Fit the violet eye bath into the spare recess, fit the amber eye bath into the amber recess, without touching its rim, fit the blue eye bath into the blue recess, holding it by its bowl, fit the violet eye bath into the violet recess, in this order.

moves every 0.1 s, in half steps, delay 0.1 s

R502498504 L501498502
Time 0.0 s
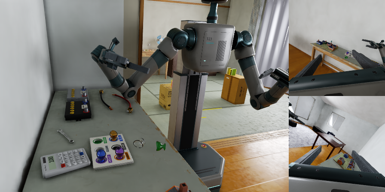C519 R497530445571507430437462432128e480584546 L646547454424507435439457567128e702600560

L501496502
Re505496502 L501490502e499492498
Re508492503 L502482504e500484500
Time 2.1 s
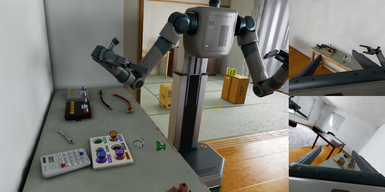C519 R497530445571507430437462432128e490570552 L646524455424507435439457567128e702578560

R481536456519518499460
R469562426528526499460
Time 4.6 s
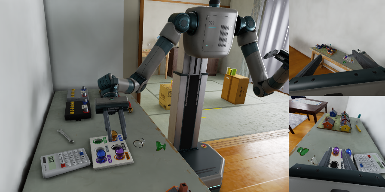C519 R483589404527555421405500468042e494571535 L646524455424507435439457567128e702578560

hold
R509510490
R512524477
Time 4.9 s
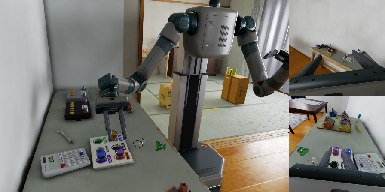C519 R483589404527555421405500468042e494571534 L646524455424507435439457567128e702578560

R515542474
R510548478
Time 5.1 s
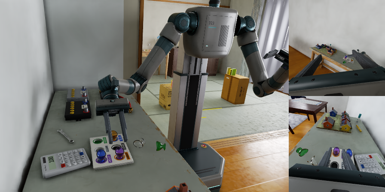C519 R484591402527555421405500468042e495571533 L646524455424507435439457567128e702578560

R506546489
R502534495
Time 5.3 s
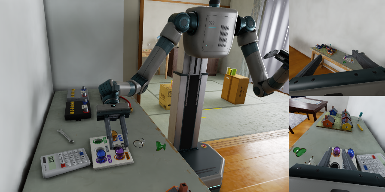C519 R485596400527556421405500468042e497571532 L646524454424507435439457567128e702578560

R502522499
R503514501
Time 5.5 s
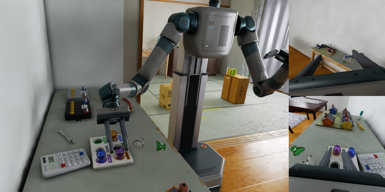C519 R485599399527555421405500468042e498572531 L646524455424507435439457567128e702578560

R503506501
hold
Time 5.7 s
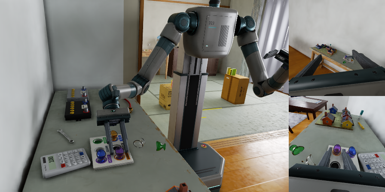C519 R485600399527555421405500468042e498572531 L646524455424507435439457567128e702578560

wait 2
R501496502500500500497
hold
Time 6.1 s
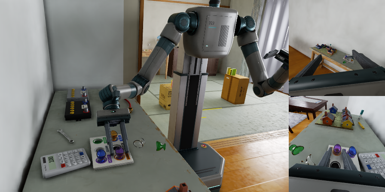C519 R485600399527555421405500468042e499572531 L646524455424507435439457567128e702578560

hold
R501498502500500500497
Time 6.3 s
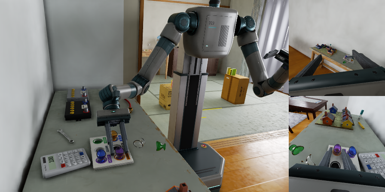C519 R485600399527555421405500468039e498572531 L646524455424507435439457567128e702578560

hold
R501496502498500501497
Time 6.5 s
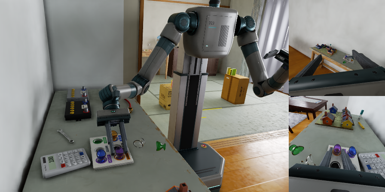C519 R485600399527556421405500468036e498572531 L646524455424507435439457567128e702578560

hold
R502496504500500500497
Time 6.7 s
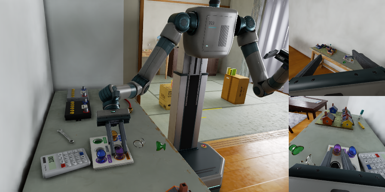C519 R485600399527555421405500468033e498572531 L646524455424507435439457567128e702578560

hold
hold
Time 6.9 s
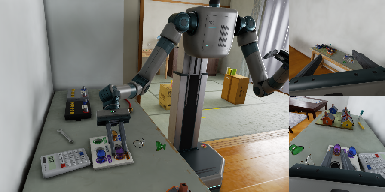C519 R485600399527555421405500468031e499572531 L646524455424507435439457567128e702578560

hold
hold
R501482502
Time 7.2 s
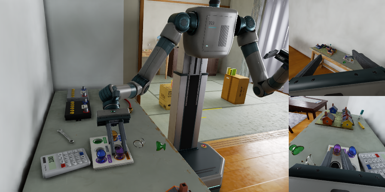C519 R485600399527556421405500468031e498572531 L646524455424507435439457567128e702578560

R502464504
R498438510
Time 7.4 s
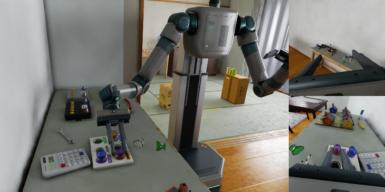C519 R485600399527556421405500468031e498572531 L646524455424507435439457567128e702578560

R494422522
R482430551
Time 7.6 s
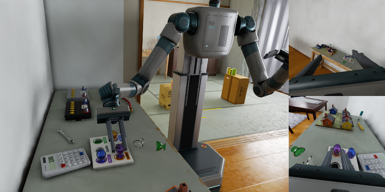C519 R485595400527556421405500468031e496571531 L646524454424507435439457567128e702578560

R474454578
R474492583
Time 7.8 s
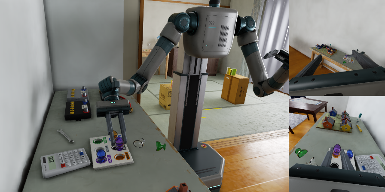C519 R483589403526556421405500468031e494571536 L646524454424507435439457567128e702578560

R480516567497500499500
R488522540
